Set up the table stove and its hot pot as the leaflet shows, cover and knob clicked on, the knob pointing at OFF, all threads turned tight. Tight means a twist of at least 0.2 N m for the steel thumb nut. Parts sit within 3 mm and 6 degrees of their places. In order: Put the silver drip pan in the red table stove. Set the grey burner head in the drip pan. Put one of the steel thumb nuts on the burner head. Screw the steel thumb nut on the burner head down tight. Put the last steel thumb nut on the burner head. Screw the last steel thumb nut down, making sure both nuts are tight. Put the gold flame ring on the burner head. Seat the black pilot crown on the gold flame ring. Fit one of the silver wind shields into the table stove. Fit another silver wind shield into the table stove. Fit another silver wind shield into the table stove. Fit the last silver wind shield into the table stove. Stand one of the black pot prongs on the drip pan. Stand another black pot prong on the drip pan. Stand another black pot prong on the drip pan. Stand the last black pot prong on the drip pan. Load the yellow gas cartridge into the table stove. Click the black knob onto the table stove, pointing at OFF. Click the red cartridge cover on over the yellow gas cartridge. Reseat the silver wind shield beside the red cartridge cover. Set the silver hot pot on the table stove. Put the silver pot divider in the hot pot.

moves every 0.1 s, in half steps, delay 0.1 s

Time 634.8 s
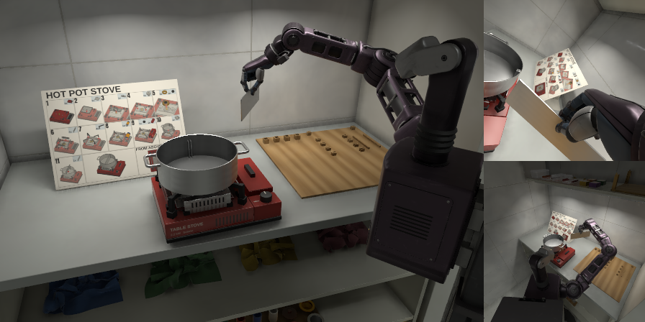C529 R507599532489599503403489520000t513535603i519544605m505543605r492536547l482535542e597577519

R432488401501470503500e441484480
R437492400501470503500e442490478
R440496396499468502500e439496476
R442496396499468502500e440498474
R445500395501468503500e441502472
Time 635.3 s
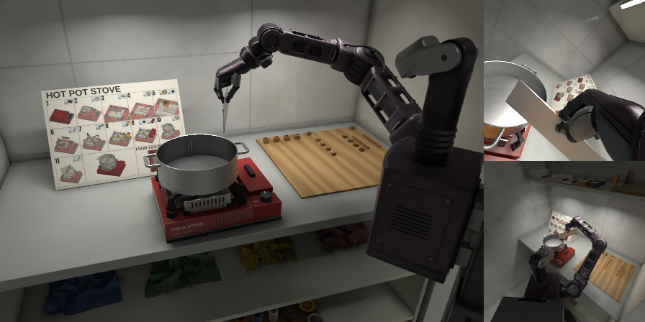C529 R490597506488599499401488492000t512535603i519544605m505543605r492536547l482535542e581574512

R448502395501468503500e439504469
R449506398499468502500e439506466
R456514415499474502500
R468526437499482502500
R485528466499490502500
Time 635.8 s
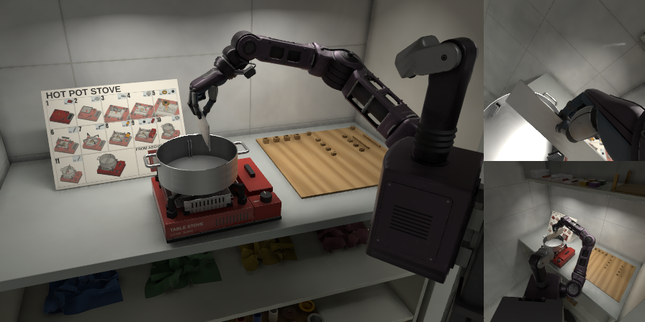C529 R477600482487599496407487467000t512535603i519544605m505543605r492536547l482535542e567577505

R497526486
R501514496
R501506498t504535477i496483491
hold
hold
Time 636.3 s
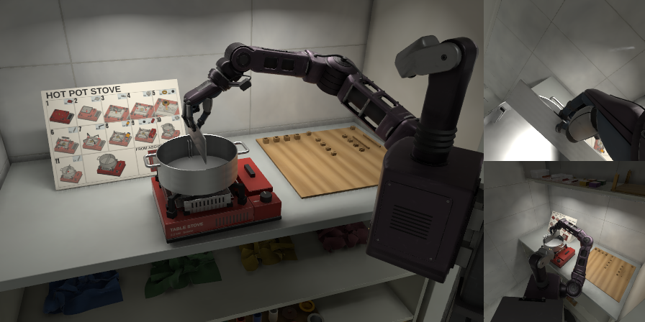C529 R476605479487599495408486464000t512535603i519544605m505543605r492536547l482535542e566579505

hold
hold
hold
R502498497
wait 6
R506502499499500509500
